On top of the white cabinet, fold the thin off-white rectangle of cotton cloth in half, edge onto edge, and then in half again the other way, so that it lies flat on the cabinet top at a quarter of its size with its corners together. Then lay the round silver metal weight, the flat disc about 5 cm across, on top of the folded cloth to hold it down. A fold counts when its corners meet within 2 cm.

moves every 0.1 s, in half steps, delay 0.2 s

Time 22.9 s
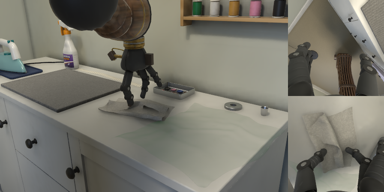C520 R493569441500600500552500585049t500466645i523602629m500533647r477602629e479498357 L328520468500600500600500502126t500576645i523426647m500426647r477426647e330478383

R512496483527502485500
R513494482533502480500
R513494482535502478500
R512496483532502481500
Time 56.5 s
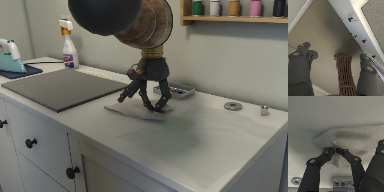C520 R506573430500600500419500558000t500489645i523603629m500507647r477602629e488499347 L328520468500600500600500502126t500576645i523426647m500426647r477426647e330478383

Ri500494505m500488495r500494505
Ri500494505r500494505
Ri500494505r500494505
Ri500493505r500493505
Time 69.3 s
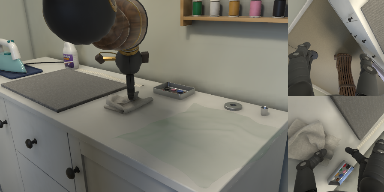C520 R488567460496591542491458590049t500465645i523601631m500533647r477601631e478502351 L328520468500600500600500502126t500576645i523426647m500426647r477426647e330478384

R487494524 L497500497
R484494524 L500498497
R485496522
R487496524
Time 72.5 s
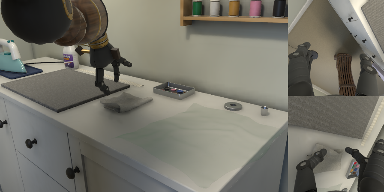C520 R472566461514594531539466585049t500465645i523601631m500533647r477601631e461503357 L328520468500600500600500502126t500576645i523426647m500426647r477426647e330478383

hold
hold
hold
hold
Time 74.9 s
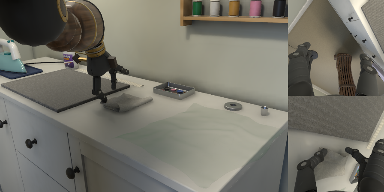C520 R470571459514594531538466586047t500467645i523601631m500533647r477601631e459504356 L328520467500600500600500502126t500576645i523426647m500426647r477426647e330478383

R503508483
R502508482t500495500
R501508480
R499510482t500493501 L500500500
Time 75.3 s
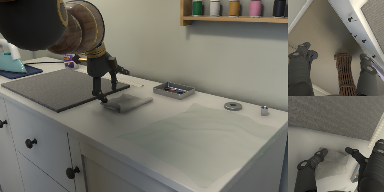C520 R471571457514594532539466586047t500468645i523601631m500533647r477601631e460505353 L328520468500600500600500502126t500576645i523426647m500426647r477426647e330478383

R498510483t500493501 L499500501
R499510484t500492501
Rt500491501
Rt500490501
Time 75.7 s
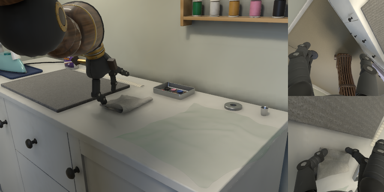C520 R470571454514594532538466586046t500468644i523601631m500533647r477601631e460507350 L328520468500600500600500502126t500576645i523426647m500426647r477426647e330478383

hold
Rt500490502
Rt500490502
Rt500489502
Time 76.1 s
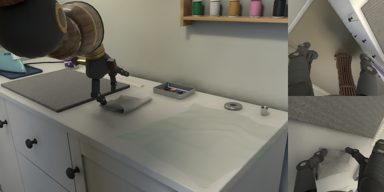C520 R471571454514594531538466586047t500467644i523601631m500533647r477601631e460507350 L328520468500600500600500502126t500576645i523426647m500426647r477426647e330478384

R500510492
R499510487 L503500500
R496510484 L501500501
R496512484
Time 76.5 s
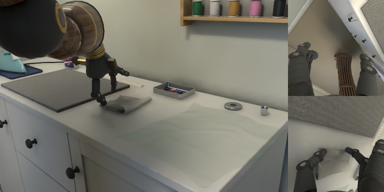C520 R471571453514594531539466586049t500466645i523601631m500533647r477601631e460507349 L328520468500600500600500502126t500576645i523426647m500426647r477426647e330478383

R496512484
R498512483 L500500500
R500512483
R502512484
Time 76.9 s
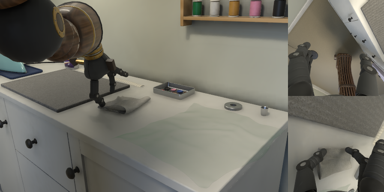C520 R470571450514594532538466586049t500465645i523601631m500533647r477601631e460508347 L328520468500600500600500502126t500576645i523426647m500426647r477426647e330478383

R503512486t500490501
R502510490
hold
hold
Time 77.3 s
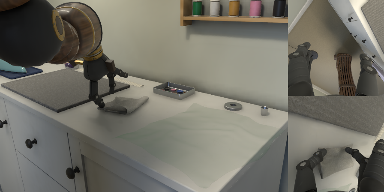C520 R470571449514594531539466586049t500465645i523601631m500533647r477601631e460509345 L328520468500600500600500502126t500576645i523426647m500426647r477426647e330478383

Rt500491501
hold
L503500503
Rt500492501
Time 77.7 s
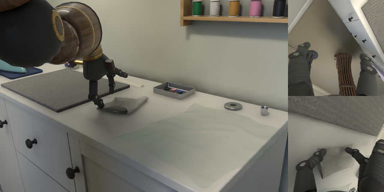C520 R470570448514594531538466586050t500464645i523601631m500533647r477601630e460509345 L328520467500600500600500502126t500576645i523426647m500426647r477426647e330478383

R500498500t500493501 L503500503
R500492497
R502490496t500496501
Rt500503500
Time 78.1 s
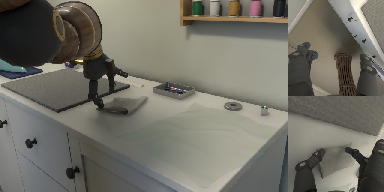C520 R470570448514594531539466586056t500459646i523601631m500533647r477601630e460509345 L328520468500600500600500502126t500576645i523426647m500426647r477426647e330478383

Rt500506499
R497500500t500507499
hold
R500498500
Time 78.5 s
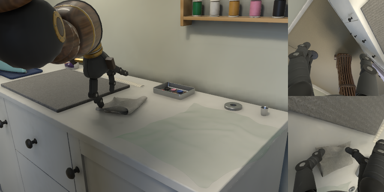C520 R470569448514594531539466586052t500462645i523601631m500533647r477601630e460509344 L328520468500600500600500502126t500576645i523426647m500426647r477426647e330478383

R500496497497494500500t500507500m500491500r500501499 L500498497
R499498493493482498500t500512500m500488500 L499500499
R496498490490470498500t500512500m500487500
R498496486486466500500t500512500m500494500
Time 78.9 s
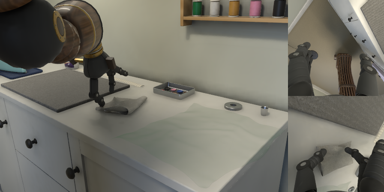C520 R470569447513594530535467588045t500467645i523601631m500529647r477601631e461509344 L328520468500600500600500502126t500576645i523426647m500426647r477426647e330478383

R500496486486464500500t500506500m500495500r500502498
R500496486486462500500t500505500
R500496483484464501500t500506498i500500499m500489497r500501499
R499496484484464498500t500502500i500501499m500498500r500502498
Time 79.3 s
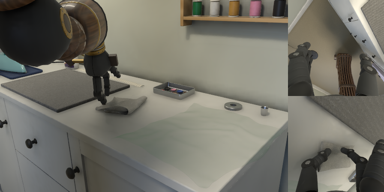C520 R469568444506597522507477597023t500479645i523601630m500519647r477600631e463508345 L328520468500600500600500502126t500576645i523426647m500426647r477426647e330478383

R499498484484464498500t500501500i500503497r500503497
R499498484486464500500i500504496 L500500500
R499496484486464500500m500502500r500504496
R499494484486464500500 L500496497
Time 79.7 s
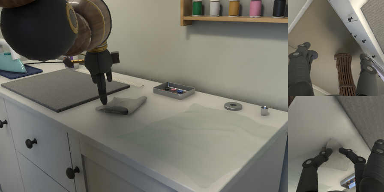C520 R469568441502599512479489597017t500481645i523600631m500516647r477600632e465507348 L328521468500600500600500502126t500576645i523426647m500426647r477426647e330478383

R498498486486466500500i500502498r500503498
R500504489489472500500
R502506493492482500500r500503497
Rr500501499 L501500501
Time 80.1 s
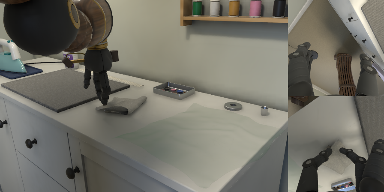C520 R468567438500600503457497590018t500481645i523599632m500517646r477601631e465506350 L328520467500600500600500502126t500576645i523426647m500426647r477426647e330478383

hold
Ri500503498
hold
R499498501i500504496
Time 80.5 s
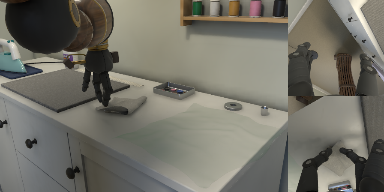C520 R469568437500600500452500588018t500481645i523599632m500517646r477602629e465506351 L328520468500600500600500502126t500576645i523426647m500426647r477426647e330478384

hold
Ri500502498
R499500499
hold
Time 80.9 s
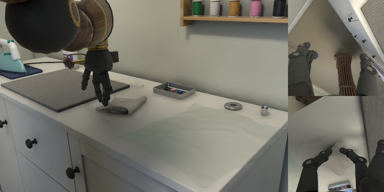C520 R469568437500600500452500588018t500481645i523602629m500517646r477602629e464506351 L328520468500600500600500502126t500576645i523426647m500426647r477426647e330478383

hold
R500500500
L500498497
R499500501 L499498499
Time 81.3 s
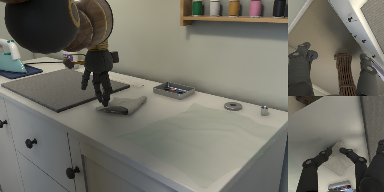C520 R469568437500600500452500588018t500481645i523603629m500517646r477602629e464506351 L329520468500600500600500502126t500576645i523426647m500426647r477426647e330478383

L496500501
hold
R500498500500498500500t500498500m500503500
R499500496500490500500
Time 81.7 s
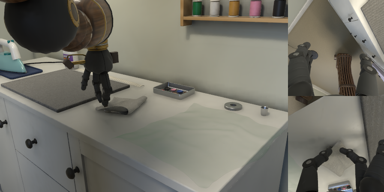C520 R468568437500600500452500588018t500481645i523603629m500517646r477602629e464505351 L328520468500600500600500502126t500576645i523426647m500426647r477426647e330478383

R497502494500482500500
R497504494500476500500
R499504496500474500500
R497504494500474500500
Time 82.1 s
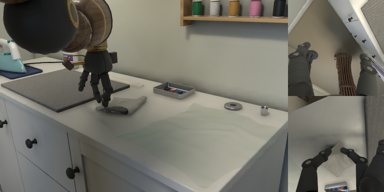C520 R468569437500600500442500581023t500479645i523603629m500520646r477602629e464506351 L328520468500600500600500502126t500576645i523426647m500426647r477426647e330478383

R497504494500478500500
R499502496500486500500
L500498497
R499498499
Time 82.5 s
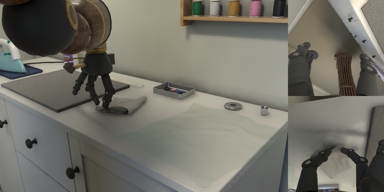C520 R467570436500600500429500571023t500479645i523603629m500520646r477602629e464506350 L328520468500600500600500502126t500576645i523426647m500426647r477426647e330478383

R500500500
R501500501
hold
L501498499
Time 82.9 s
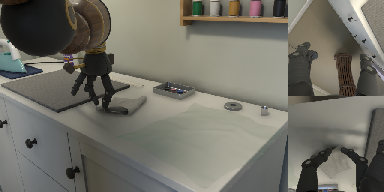C520 R467570436500600500429500571023t500479645i523603629m500520646r477602629e464506350 L328520468500600500600500502126t500576645i523426647m500426647r477426647e330478383

hold
hold
R499498501 L497498497
hold
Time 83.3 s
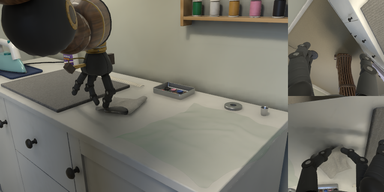C520 R467570436500600500429500571023t500479645i523603629m500520646r477602629e464506350 L328520468500600500600500502126t500576645i523426647m500426647r477426647e330478384

L497500500
R499498499
R502498496
R500502497 L500498497
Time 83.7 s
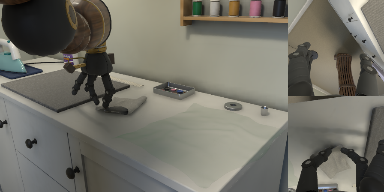C520 R467570436500600500429500571023t500479645i523603629m500520646r477602629e464506350 L328520468500600500600500502126t500576645i523426647m500426647r477426647e330478383

R499508499
R497512500
R499514499
R499510499 L499498499
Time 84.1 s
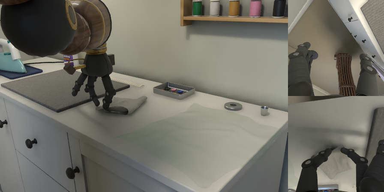C520 R467571435500600500429500571023t500479645i523603629m500520646r477602629e463506350 L328520468500600500600500502126t500576645i523426647m500426647r477426647e330478383

R501504499
R501500499
R501500499
R501502499 L503500500
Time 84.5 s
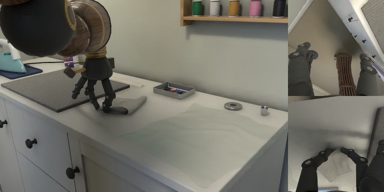C520 R467573435500600500429500571023t500479645i523603629m500520646r477602629e463506350 L328520468500600500600500502126t500576645i523426647m500426647r477426647e330478383

R501504499
hold
hold
L499498499
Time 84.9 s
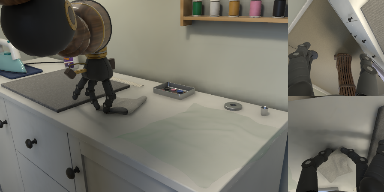C520 R467573436500600500429500571023t500479645i523603629m500520646r477602629e463506350 L328520468500600500600500502126t500576645i523426647m500426647r477426647e330478383

R499500499
R501500501 L503500503
hold
hold
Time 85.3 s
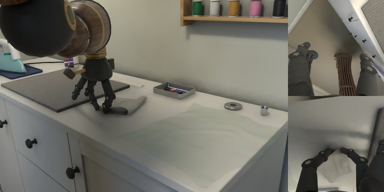C520 R467573435500600500429500571023t500479645i523603629m500520646r477602629e463506350 L328520468500600500600500502126t500576645i523426647m500426647r477426647e330478383

hold
R500500497
R499504499
R497506500
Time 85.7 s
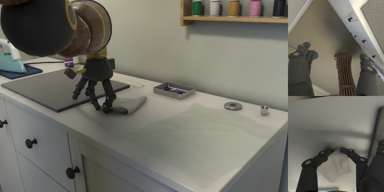C520 R468573435500600500429500571023t500479645i523603629m500520646r477602629e463506350 L328520468500600500600500502126t500576645i523426647m500426647r477426647e330478384

hold
R500506500
hold
R500506497
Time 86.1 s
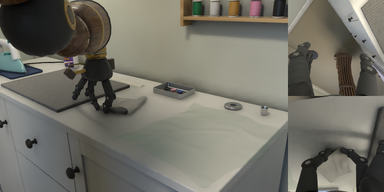C520 R467574436500600500429500571023t500479645i523603629m500519646r477602629e463506350 L328520468500600500600500502126t500576645i523426647m500426647r477426647e330478383

R500506497t500499501
R499506499t500498501m500500501
hold
R497508500m500501501
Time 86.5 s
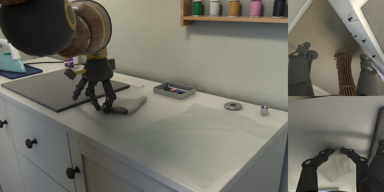C520 R468574435500600500429500571022t500480645i523603629m500520646r477602629e463506350 L328520467500600500600500502126t500576645i523426647m500426647r477426647e330478383

R499508499t500498501
hold
hold
Rt500504500m500496500
R501506499t500505500 L504500502
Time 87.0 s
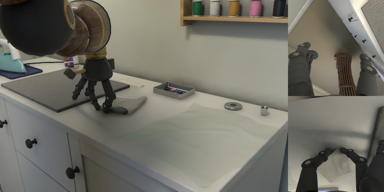C520 R467573436500600500429500571022t500478645i523603629m500519646r477602629e463506350 L328520468500600500600500502126t500576645i523426647m500426647r477426647e330478383

Rm500496500
Rt500505500m500496500
Rt500504500m500496500 L499498499
R500506497t500504500m500496500 L501500501
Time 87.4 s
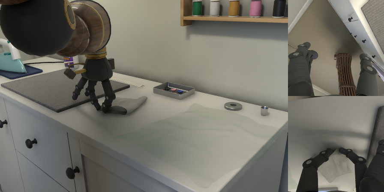C520 R467574436500600500429500571014t500483645i523603629m500515646r477602629e463506351 L328520468500600500600500502126t500576645i523426647m500426647r477426647e330478383

R500506497t500504500m500496500
Rt500504501m500496501
Rm500496501
Rt500503501m500496501 L500498500
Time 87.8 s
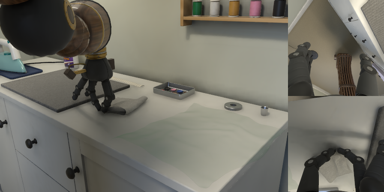C520 R467574435500600500429500571006t500487644i523603629m500511646r477602629e463506350 L328520468500600500600500502126t500576645i523426647m500426647r477426647e330478383

R499508499t500504500m500495500
Rt500505500m500495500
R499508499t500501500m500498500
Rt500505498i500498502m500493497r500499501
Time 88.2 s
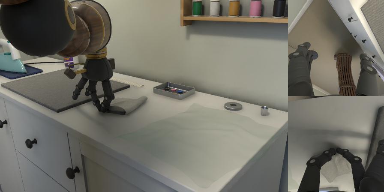C520 R467573436500600501429500571000t500489646i523603629m500507648r477602629e463506350 L328520468500600500600500502126t500576645i523426647m500426647r477426647e330478383

Rt500509496i500494505m500488494r500494505
hold
Ri500494505r500494505
Ri500494505r500494505
R500508497i500494505r500494505
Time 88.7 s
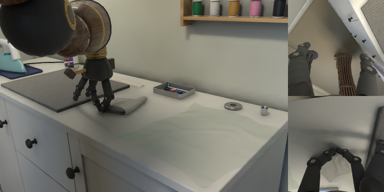C520 R467573436500600500429500571000t500490645i523599632m500507647r477598633e463506350 L328520468500600500600500502126t500576645i523426647m500426647r477426647e330478383

R500508497i500493505r500493505
Ri500493504m500487495 L500498500
Ri500494504 L499500501
R500500500i500494504r500497502
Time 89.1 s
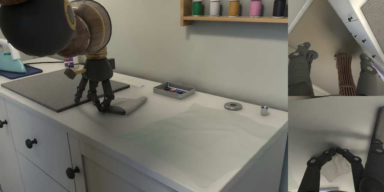C520 R468573435500600501429500571000t500490645i523591638m500507647r477591639e463506350 L328520467500600500600500502126t500576645i523426647m500426647r477426647e330478383

Ri500493504r500497502
R499500499i500497502
R500500497
Ri500498501
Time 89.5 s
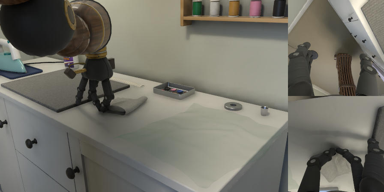C520 R467573436500600500429500571000t500490645i523585642m500507647r477587641e463506350 L328520468500600500600500502126t500576645i523426647m500426647r477426647e330478383

Ri500500499 L503500500
R501500499
Rt500508497i500502499m500488495r500501499
R503498497t500504498i500507496m500494497r500506496
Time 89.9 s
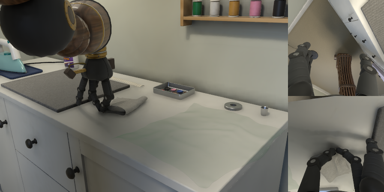C520 R467573435500600500429500571000t500490645i523583643m500507647r477586642e463506350 L328520468500600500600500502126t500576645i523426647m500426647r477426647e330478383

R503496494t500497499i500513492m500503499r500509494
R503496494t500494499i500516488m500508499r500510493 L499498499
R504496496t500493500i500511492m500509500r500508494 L500498500
R506496497m500507500r500505496 L501500501
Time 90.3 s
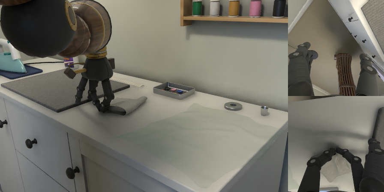C520 R467573435500600500429500571000t500489645i523589639m500507647r477591639e464507350 L328520468500600500600500502126t500576645i523426647m500426647r477426647e330478383

R504496499t500497500i500504496m500503500r500504497
R503492497t500499500i500504496r500504496
R502488496r500504496
R500482497
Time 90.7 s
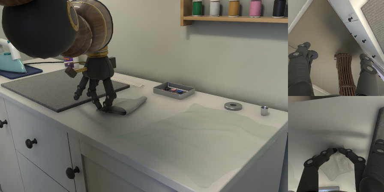C520 R468572434500600500429500571014t500483645i523600632m500515646r477598633e464507349 L328520468500600500600500502126t500576645i523426647m500426647r477426647e330478383

R501480499r500502498
R500480500
R500482500
Rr500502498
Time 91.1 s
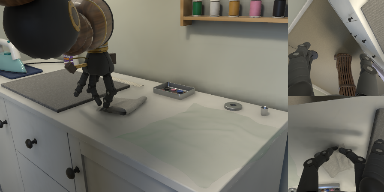C520 R469568434500600500429500571014t500483645i523599632m500515646r477597634e465507348 L328520468500600500600500502126t500576645i523426647m500426647r477426647e330478383

hold
R500498497r500503497
R499498499r500505496 L501498499
R497500503r500505496 L500500500
